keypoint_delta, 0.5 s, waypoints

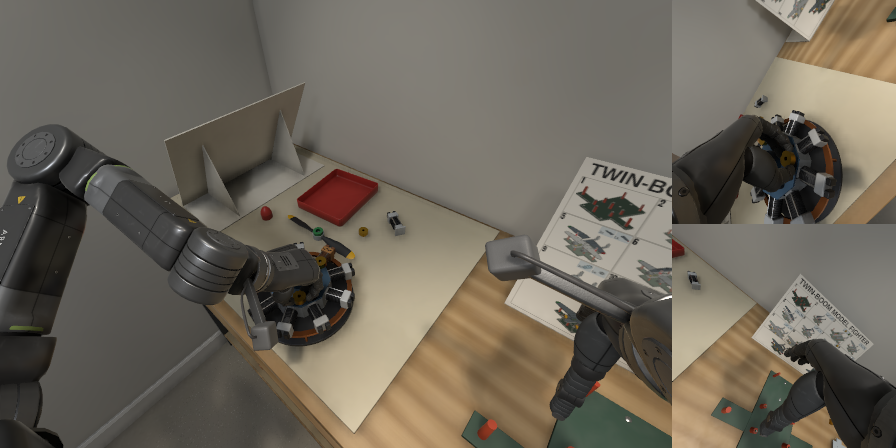R 221 324 132, 0 100 0, 67 0 74, 96, tips 15 -12 123, 21 106 124, 4 106 125, -13 107 122, -28 104 102. L -102 460 310, -14 97 19, -83 -1 -56, 16, tips 13 -30 124, 24 -62 126, 6 -61 125, -10 -40 59, -21 -41 53. Base. Camera 1398, -5 68 73, 100 8 0

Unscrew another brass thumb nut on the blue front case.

R500500499500500501500500501 L497500496497500505514499506t500503500i500496500m501496501r500500501l500500501 B500500500
